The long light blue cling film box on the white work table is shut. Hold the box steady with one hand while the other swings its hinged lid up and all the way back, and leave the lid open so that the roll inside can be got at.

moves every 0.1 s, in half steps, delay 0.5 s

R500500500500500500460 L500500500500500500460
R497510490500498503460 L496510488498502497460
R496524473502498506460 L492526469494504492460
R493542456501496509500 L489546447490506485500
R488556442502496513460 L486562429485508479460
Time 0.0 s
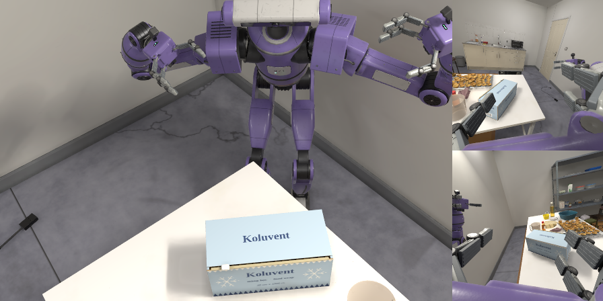C546 R453705540565510424428539443128e394765635 L597686515406514470467463587128e655757559

R486564436503496515460 L484570418485510476460
R487566433503494515471 L481572418485510476460
R487566433503494515500 L482572420483510476460
R487566433503496515500 L482572420483510476460
R488566435502496516500 L482572420483508476472e484492470
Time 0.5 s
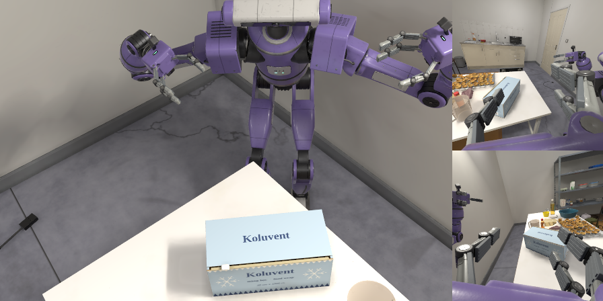C546 R452714531566515427427534441088e393765632 L595695504406523473468474591080e653758557

R488564435502494516500 L482572420483508476500e480492465
R488566435503494515500 L482572420483508476500e479490463
R488566435503496515500 L482572420483508476500e475490461
R488566435502496516500 L482572420483508476500e471494459
R490566434502496516500 L480572421483508476500
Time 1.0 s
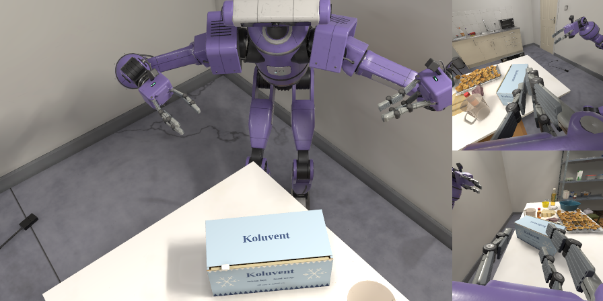C546 R449734510568527432427524437059e391762624 L589718479412542479475498597000e650755549

R490568434502496516500 L480574421483508476500
R491566435502496516500 L480572421483508476500
R492566437502496516500 L479574422483508476500
R492568437502496516500 L479574422483508476500
R493570439503494515500 L477576423483508476500
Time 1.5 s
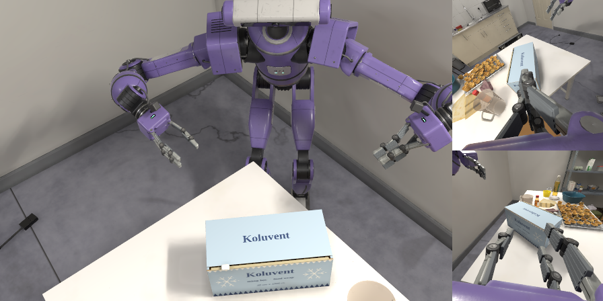C546 R446751494567538436428516433060e389757611 L584736459420557480486516598000e642753538

R495570437503494515500 L475578427480508475500
R500568441502496516500 L474576433481508477500
R504562450500498514500 L475570441485506479500
R505550462501498512500 L478558459487506482500
R506538474501498509500 L480544475489504488500
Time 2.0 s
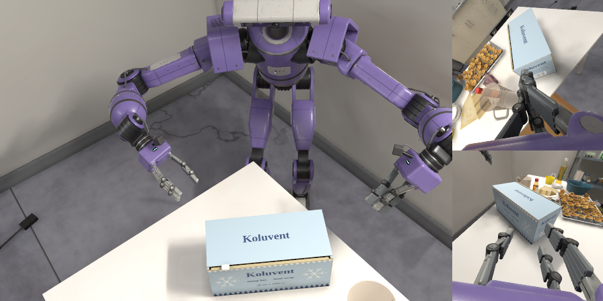C546 R444770476565548442430507429060e392759593 L578757438433571477502532595000e630753526

R505524487 L486526488493502493500
R502510496500500503500
R500500500 L500500500
hold
hold
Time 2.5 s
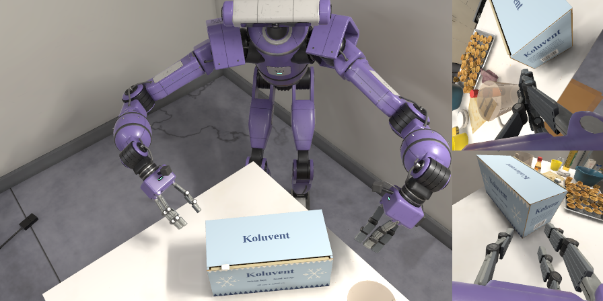C546 R445786463561557445433501426060e397764580 L572775424444578472516543589000e620755519

hold
hold
hold
hold
hold
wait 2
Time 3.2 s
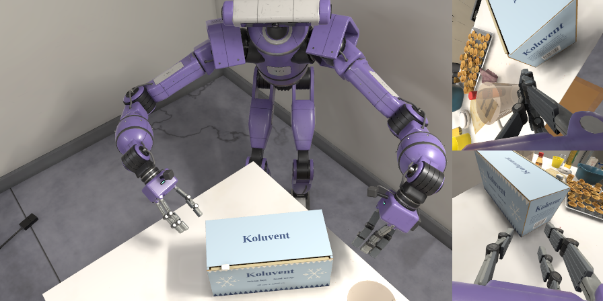C546 R445787463561557445433500426060e397765580 L571776424445579472516543589000e620755520

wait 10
R523510481 L477510499e486514498
R545520463 L452520498
R552526456 L442528497
R549522458 L447524498
R538512468 L458512500
R525502480 L473502500
R510500490 L486500500
hold
R505500497
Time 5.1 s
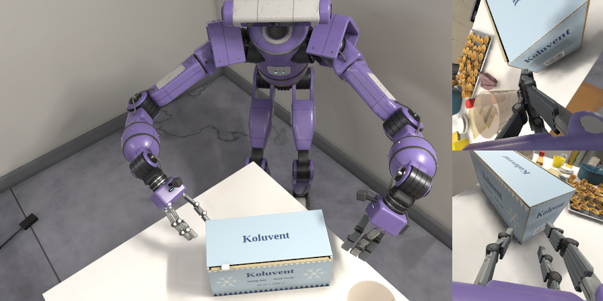C546 R455791455561557445433500425059e404768570 L561781423445579472517543589000e615759518

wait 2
L490496500
R505500494 L493488500
L493474500
L491458501
L492448506
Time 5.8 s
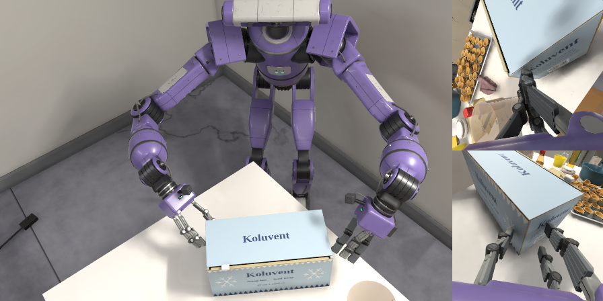C546 R459792452561558445433500426060e405769568 L557782423446579471516543589000e614760517

L493448510
L494456512
L492460513
L493474510
L493488505
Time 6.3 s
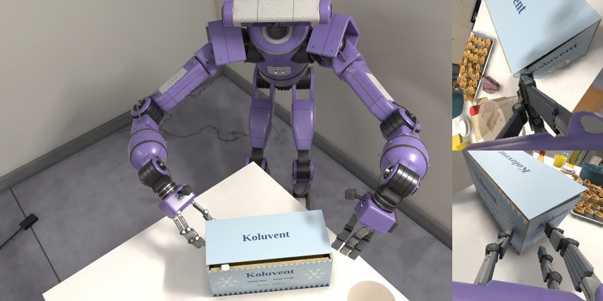C546 R459792452561558445433500426060e405769567 L557773424446579471516543589000e614756516

hold
hold
hold
hold
L503506498
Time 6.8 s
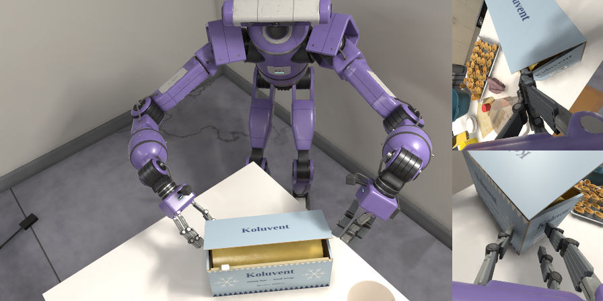C546 R459792452561558445433500426060e406769567 L557765426446579471516543589000e615752516

L512512496
L512534489
L498550484
L478540486e479522495
L464514494
L476478505
L492448516
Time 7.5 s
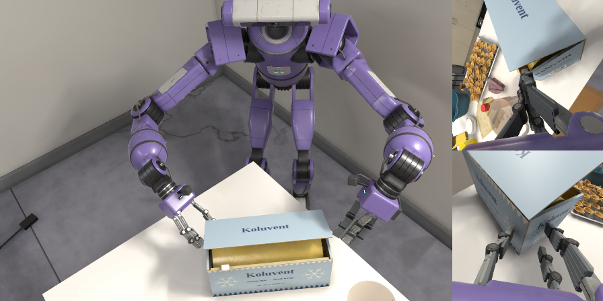C546 R459792452561558445433500426060e406769567 L558769425445579472517544588000e616754517

L500426532
L498420548
L498424563
L497436576e533494518
L497452586
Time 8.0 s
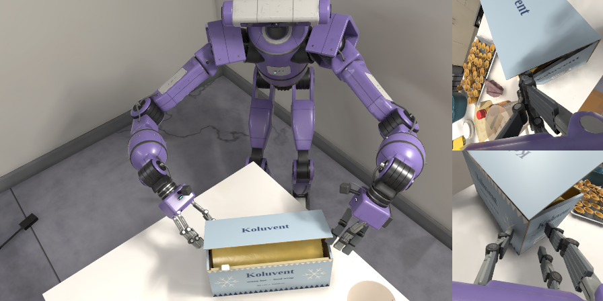C546 R459792452561557445433500425060e405769567 L553768425445579471516544588000e613754515

L497468593
L498486597
L496502598
L496518594
L497530586e536528541
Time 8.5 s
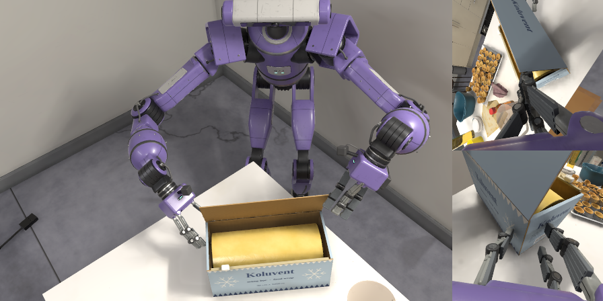C546 R459792452561557445433500425060e406769567 L552749444446579471516544588000e622751520

L498540573e529532538
L498544560e525530536
L498542546
L499536533
L501528522
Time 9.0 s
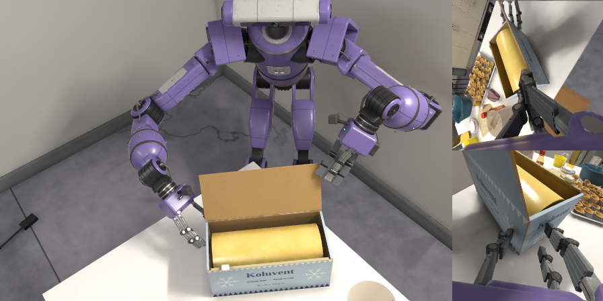C546 R459792452561557445433500425060e406769567 L551750470446578470516544588000e634755531

L500520514
hold
hold
L500504500
hold
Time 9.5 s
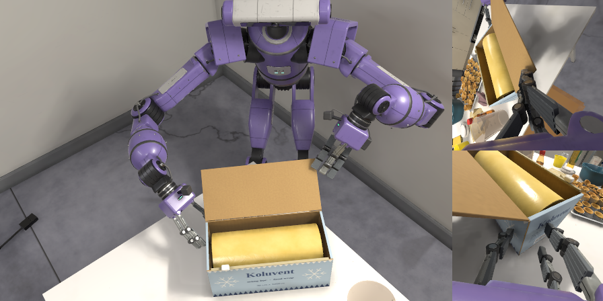C546 R459792452561557445433500426060e406769567 L550761482445579471516544588000e640762539

hold
hold
R491496511500502500540 L516488488
R474490526500502500540 L533472481
R457484540500500500540 L549456492
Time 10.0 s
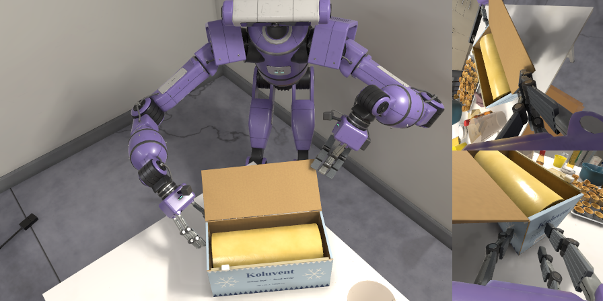C546 R459792452561558445433500426060e406769567 L550761483445579471516544588000e640762540

R447478550500500500540 L559444507499500498540
R441476555500500500540 L569438515499500498540e528468522
R439474556500498500540 L572436515500500500540e525470521
R443476551500498500535 L569438515502500499540e520472518
R452480544e482486544 L565442515502500499540e525460524
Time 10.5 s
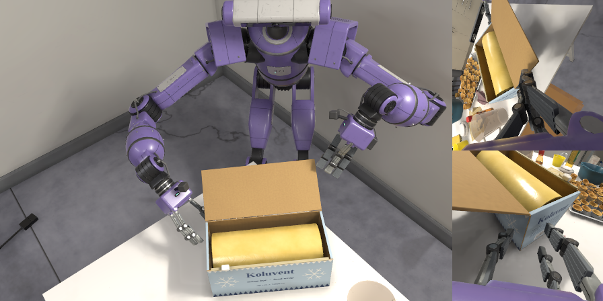C546 R454790457560558445433500426062e402767573 L557756481445579472516543589000e643759541

R463486534 L555452512500500500540e529452531
R474490526502500499500 L543462509500500500540e522462524
R483492514 L531472505500500497540e510478510
R490496507 L520482503500498497540
L508492501500498500540
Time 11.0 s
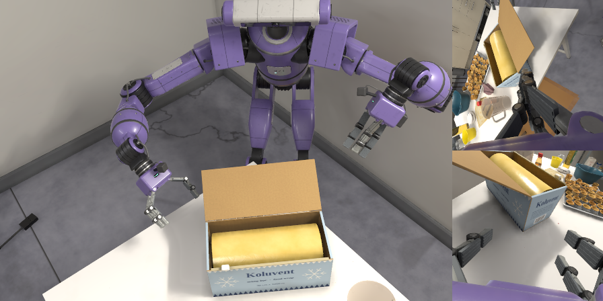C546 R438784471560557444433499426128e394761588 L576738485445578471516544588000e650750547

R498500501 L503498500500500500540
L500500500500500500540
L499500498500500500540
L499500498500500500525
L500500500
